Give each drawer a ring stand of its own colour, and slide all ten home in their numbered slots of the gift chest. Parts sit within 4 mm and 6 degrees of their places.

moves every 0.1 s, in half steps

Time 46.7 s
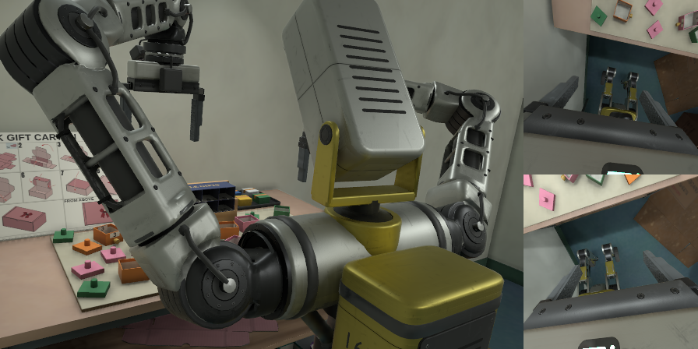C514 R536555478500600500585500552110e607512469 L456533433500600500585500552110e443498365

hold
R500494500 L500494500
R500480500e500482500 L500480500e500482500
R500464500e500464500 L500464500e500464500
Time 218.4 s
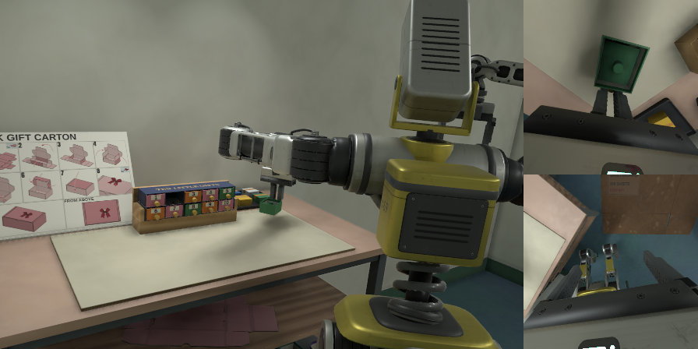C514 R637540536500600500600500493110e690496488 L517608589500600501411499546012e484547528

L442480402498572499500
L438482405498572499500
L437484409498572499500
L434486412498574499500
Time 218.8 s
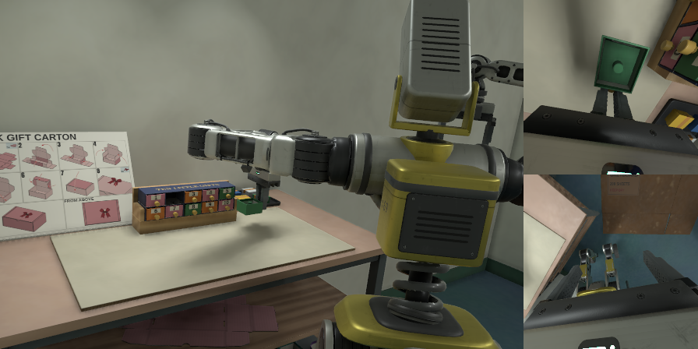C514 R637540536500600500600500493110e690496488 L504604568500600500447500585012e466544510

L431486413500576500500
L426488415500576500500
L423488418497576501500
L420488424497576501500
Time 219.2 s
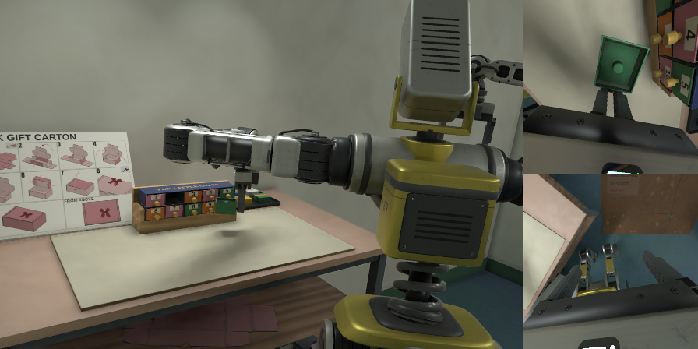C514 R637540536500600500600500493110e690496488 L488601550500600500502500600012e456543489

L418490429497576501500
L415492432500576500500
L411492437500578500500
L407490446500576500500
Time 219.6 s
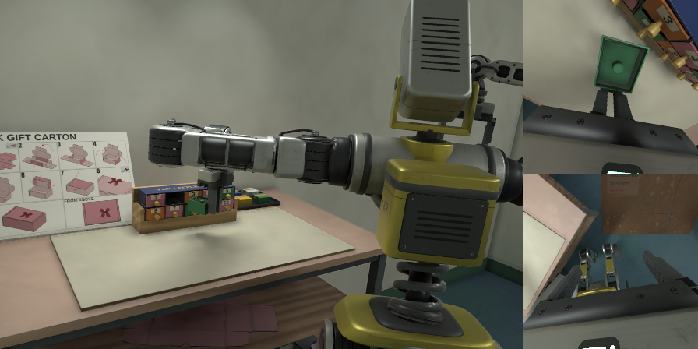C514 R637540536500600500600500493110e690496488 L469600536500600501555499583012e453541468

L405490458499574502500e501502442
L418494474499560502500e501504466
L441496496499538502500e500504494
L466498506499520502500
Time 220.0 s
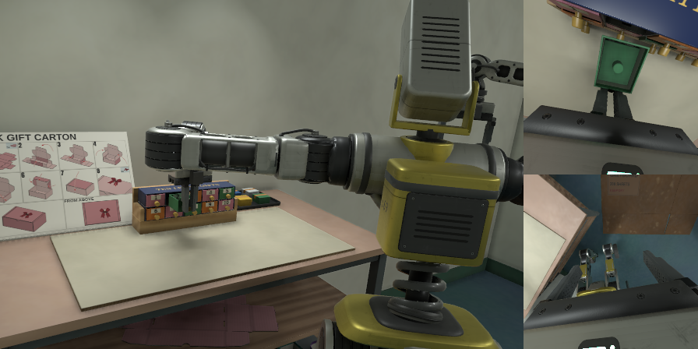C514 R637540536500600500600500493110e690496488 L454598532500600500581500558012e453541459

hold
L497500501500502500500
hold
hold
L499500502
